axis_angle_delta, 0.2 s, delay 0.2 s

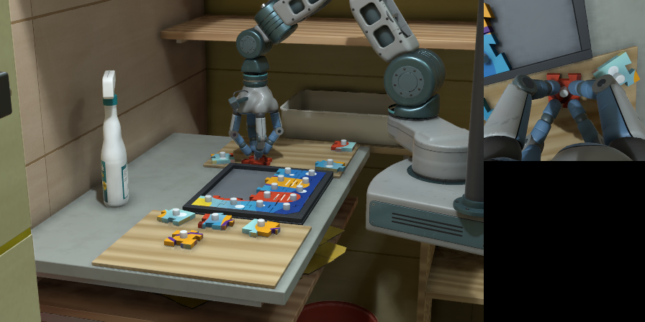R 563 -66 47, 0 0 -100, 72 -69 0, 24, tips 0 -22 158, 21 0 157, 0 21 157, -21 0 157. Base. Camera -466 1528 614, 53 -79 -30, -83 -55 -2

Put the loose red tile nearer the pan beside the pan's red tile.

position: -0.1 0.0 -1.1; rotation: 0.06 -1.00 0.07 0.1; gripper: 2.4; thumb: 0.0 0.0 0.0; index: -0.1 0.0 0.0; middle: 0.0 0.0 0.0; ring: 0.0 0.0 0.0
base: 0.0 0.0 0.0
